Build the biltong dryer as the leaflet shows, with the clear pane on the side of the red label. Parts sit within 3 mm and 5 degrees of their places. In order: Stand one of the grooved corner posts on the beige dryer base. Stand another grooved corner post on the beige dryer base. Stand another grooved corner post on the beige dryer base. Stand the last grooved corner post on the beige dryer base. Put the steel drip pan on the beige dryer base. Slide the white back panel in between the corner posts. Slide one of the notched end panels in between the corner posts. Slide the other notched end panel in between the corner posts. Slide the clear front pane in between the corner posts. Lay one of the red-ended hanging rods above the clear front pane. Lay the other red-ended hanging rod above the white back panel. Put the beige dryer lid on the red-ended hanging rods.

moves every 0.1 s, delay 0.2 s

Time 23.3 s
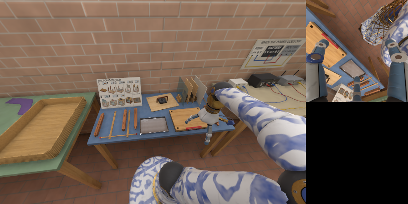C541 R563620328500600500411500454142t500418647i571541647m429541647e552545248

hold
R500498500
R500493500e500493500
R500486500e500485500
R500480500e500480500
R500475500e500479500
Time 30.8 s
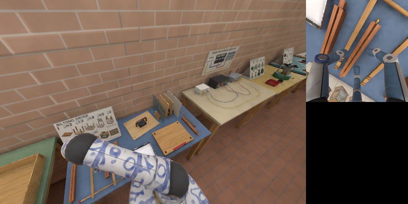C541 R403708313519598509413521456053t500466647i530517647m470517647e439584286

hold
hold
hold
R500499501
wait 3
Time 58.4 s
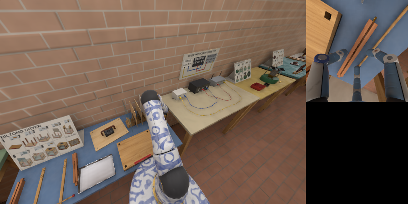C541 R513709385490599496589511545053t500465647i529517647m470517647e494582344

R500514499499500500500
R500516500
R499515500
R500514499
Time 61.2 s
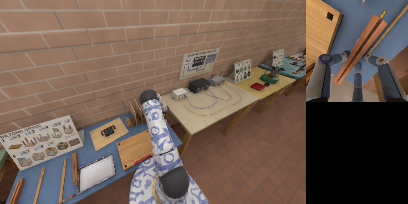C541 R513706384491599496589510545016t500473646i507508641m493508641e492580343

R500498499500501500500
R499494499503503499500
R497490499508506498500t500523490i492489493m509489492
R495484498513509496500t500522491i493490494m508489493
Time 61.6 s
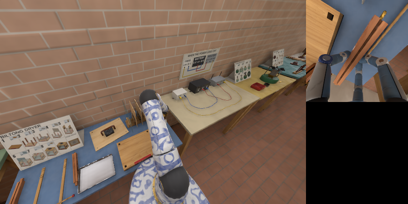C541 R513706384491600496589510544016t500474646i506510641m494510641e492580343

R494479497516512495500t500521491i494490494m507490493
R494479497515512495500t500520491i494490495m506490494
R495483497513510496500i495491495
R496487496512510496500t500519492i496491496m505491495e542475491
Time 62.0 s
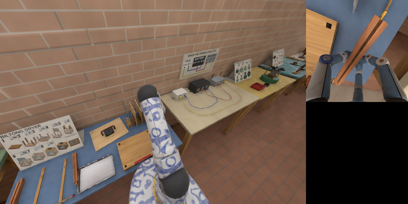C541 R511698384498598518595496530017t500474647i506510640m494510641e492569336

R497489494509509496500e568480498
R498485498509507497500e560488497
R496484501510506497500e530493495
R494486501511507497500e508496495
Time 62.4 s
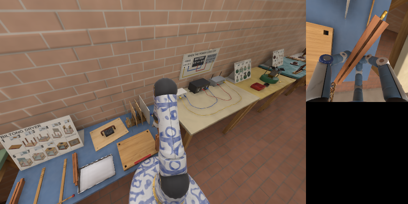C541 R509692383508594533598486514017t500474647i506510640m494510641e508559331

R493484500513510497500
R493479499517513495500
R492475498519514494500
R491475498520515494500
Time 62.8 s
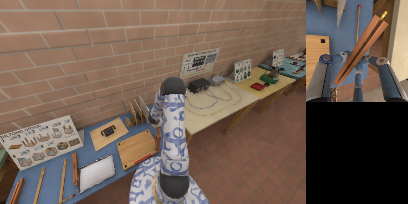C541 R508684383519586548598480497017t500474647i506510640m494510641e516556329

R491477498520515494500
R490478498520515493500
R487483498520516493500
R482491498520516493500
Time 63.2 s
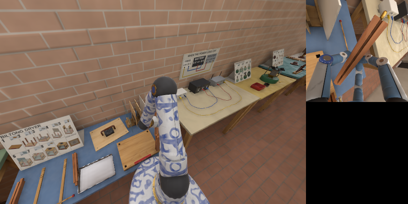C541 R504673383539566564592477469017t500474647i506510640m494510641e507555328

R477499498520516493500
R473503498520516493500
R472506497520516493500
R473507496520516493500t500520491i495491495m506490494
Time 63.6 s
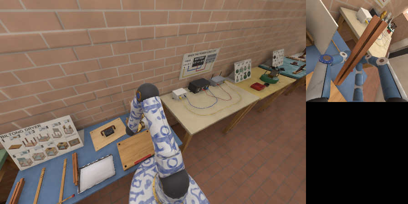C541 R497669382561541568579482441017t500474647i506510640m494510641e491565333

R475507495518514493500
R479507495516513494500e465540496
R485510497511509496500t500521490i494490495m507489494e471532493
R492514499506504498500e480524494
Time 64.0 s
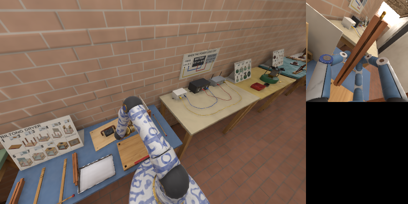C541 R486671380579516559561495421017t500474647i506510640m494510640e473585336

R497511499e487515495
Rt500522490i493489494m508489493
R500501500500500500500
R501500500
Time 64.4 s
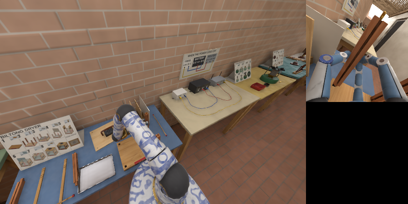C541 R483676379583508555555500417017t500474647i506510640m494510640e463596334

hold
hold
hold
R500503501501499499500
R500506502
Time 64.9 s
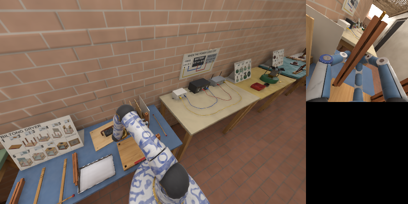C541 R483676379583508555555500417017t500474647i506510640m494510640e463596334

R500507502501499499500
R500506501501499499500
R500503500501500499500
R500501500
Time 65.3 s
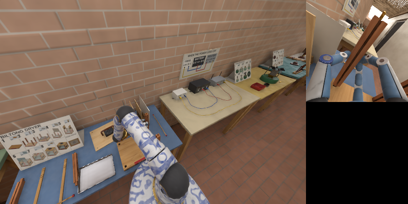C541 R483678380583507556556500417017t500474647i506510640m494510640e462599334

R500503500
R500505500
R500505500
R500505500
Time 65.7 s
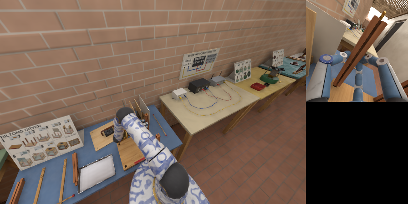C541 R483680380583505556556500417017t500474647i506510640m494510640e461601334

hold
hold
hold
hold
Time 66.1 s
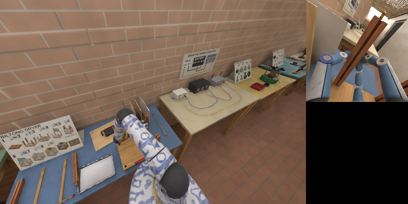C541 R483682380583505556556500417017t500474647i506510640m494510640e461603334

hold
R500503500
R500507500
R500508500
R500506500t500521490i492492494m509491494
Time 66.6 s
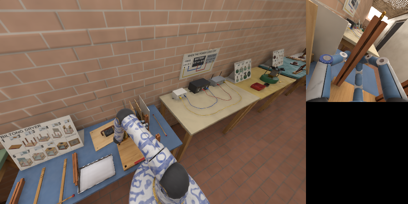C541 R483683380583505556556500417017t500474647i506510640m494510640e461604334

R500503500t500514493i499496498m502495498
Rt500501498i513501504m487501504
Rt500492500i522506506m477506506
Rt500491501i524507506m476507506
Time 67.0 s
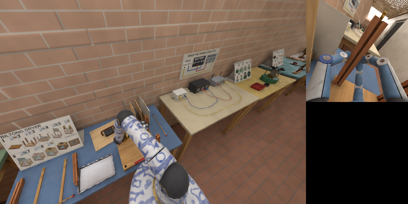C541 R483685380583505556556500417018t500475646i507511640m494511641e461606334

Rt500491501i519506504m480507504
Rt500496500i507503501m493503501
Rt500499500i501500500m499500500
Rt500501500
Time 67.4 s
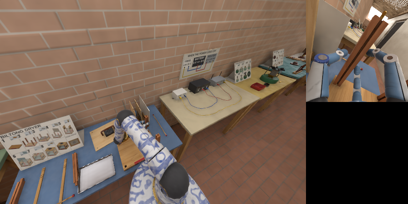C541 R483685380583505556556500417056t500465647i531518647m468518647e461606334

hold
Ri499500500
Rm501500500
hold
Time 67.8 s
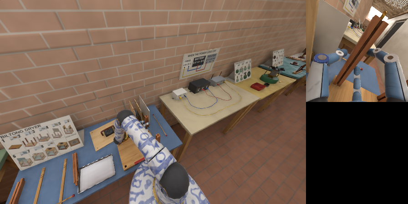C541 R483685380583505556556500417055t500465647i531517647m469518647e461606334

hold
R493500494
R485499489e489501490
R481499486499499500500e484498484
R480499486498498500500e486497485
R483502486493495501500
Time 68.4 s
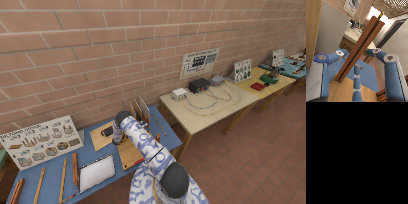C541 R480685377583505556556500417054t500465647i530518647m470518647e458606332

R486505486488492502500
R488507486483489502500
R488508486480487503500
R487508485479486503500
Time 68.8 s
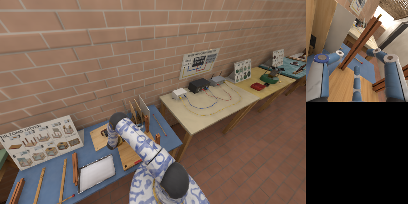C541 R472686371578513562563493422054t500465647i530518647m470518647e454603327

R487509485479486503500
R488509485479486503500
R488509486479486503500
R489508487480487503500
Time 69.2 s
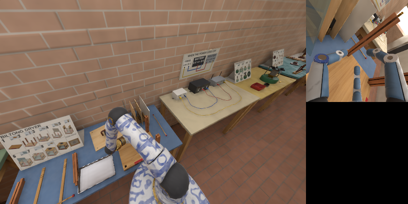C541 R465691365562536569578475443054t500465647i530518647m470518647e457592327

R489508488481488503500
R492506491485491503500
R495503495491494502500
R497502497495497501500
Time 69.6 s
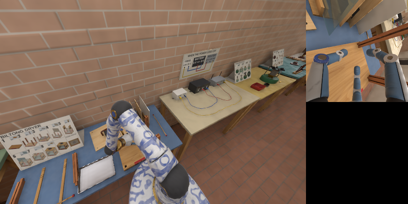C541 R459695359546559566589465470054t500465647i530518647m470518647e463583328

hold
hold
hold
B500501500
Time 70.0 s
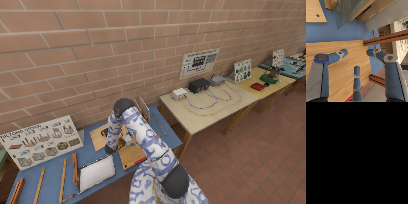C541 R457696357541566563591464479054t500465647i530518647m470518647e465581328

B499505500
B499511500
B498516500
B497521500
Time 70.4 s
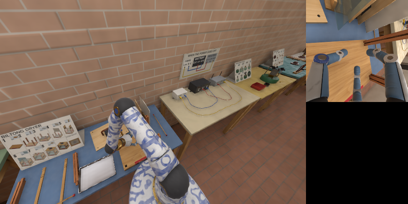C541 R457696357541566563591465478054t500465647i530518647m470518647e466581329

B497527500
B497532500
B496536500
B495540500
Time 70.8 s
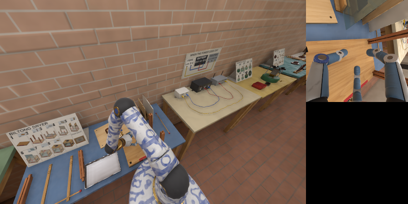C541 R457696357541566563591465478054t500465647i530518647m470518647e467581329

B495543500
B495545500
B495547500
B495548500
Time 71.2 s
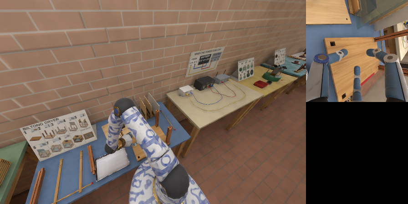C541 R458696357541566563591464478054t500465647i530518647m470518647e467581330

B495548500
B494548500
B494547500
B495545500
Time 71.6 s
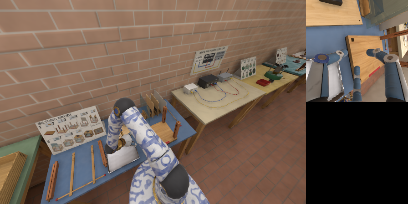C541 R458696357541566563591464478054t500465647i530518647m470518647e467581330

B496543500
B496539500
B496536500
B496531500
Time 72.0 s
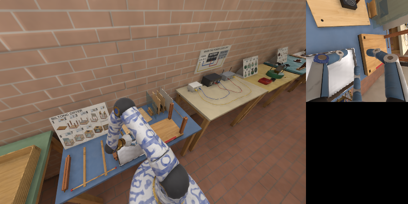C541 R458696357541566563591464478054t500465647i530518647m470518647e467581330

B497527500
B498522500
B498517500
B498511500
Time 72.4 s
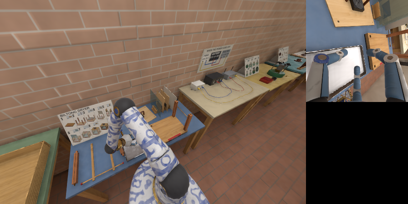C541 R458696357541566563591464478054t500465647i530518647m470518647e466581329

B499505500
hold
hold
hold
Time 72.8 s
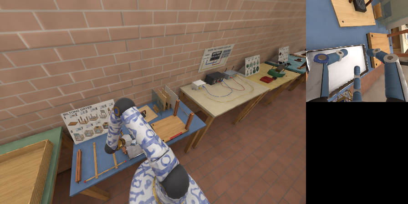C541 R458696357541566563591464478054t500465647i530518647m470518647e465581329

R495501501497498500500
R490503502493495501500
R484505504488492502500
R478507505484489503500
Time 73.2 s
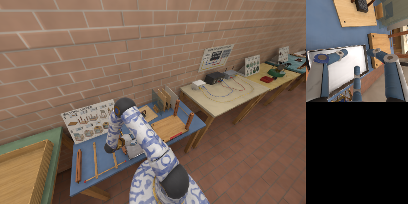C541 R456697358539568562591464481054t500465647i530518647m470518647e466581329

R475509505482488503500
R474509506481487503500
R473509507480487503500
R473509507480487503500
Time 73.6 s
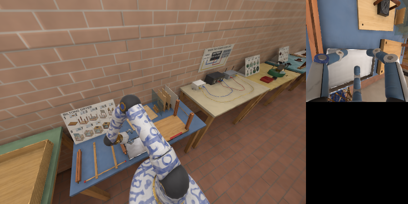C541 R446701359528583549594466505054t500465647i530518647m470518647e471580332

R472509507480487504500
R472510507480487504500
R473509508481487504500
R477507507483488504500
